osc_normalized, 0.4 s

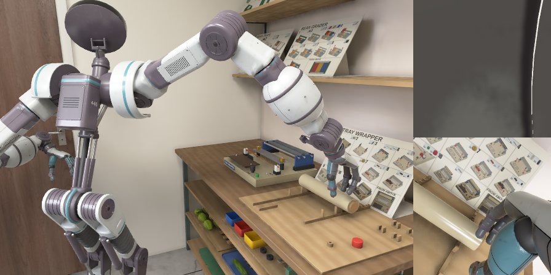R 26 -988 953, 0 1 -100, 65 -76 0, 43, tips 21 26 154, 34 90 155, 9 90 154. L 154 340 845, -36 -28 -89, -25 95 -19, 93, tips 21 -1 153, 30 -115 154, 6 -115 154. Base. Camera -1045 -810 1397, 93 27 -24, 28 -96 -2

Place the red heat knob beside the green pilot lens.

[-0.530, -0.211, -0.165, 0.001, -0.008, -0.134, 0.28, 0.000, 0.000, 0.000, 0.000, 0.000, 0.000, 0.000, 0.000, 0.000, 0.000, 0.000, 0.000, 0.000, 0.000, 0.000, -0.56, 0.000, 0.000, 0.000, 0.000, 0.000, 0.000, 0.000, 0.000, 0.000, 0.000, 0.000, 0.000]
